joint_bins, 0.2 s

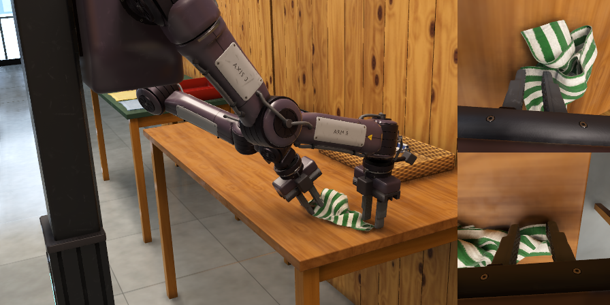R joints 31 1 -11 46 -41 -71 -134, 562 -119 20, -1 10 -100, 5 -99 -10, 35. L joints 20 17 -67 82 5 -62 -28, 479 9 24, 50 -1 -87, 87 -1 50, 20. Torso joints 880. Base. Camera -194 -1099 588, 36 88 -30, 92 -39 -6

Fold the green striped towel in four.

127 127 129 131 126 126 130 81 128 128 129 128 127 127 128 47 128 128 128 128
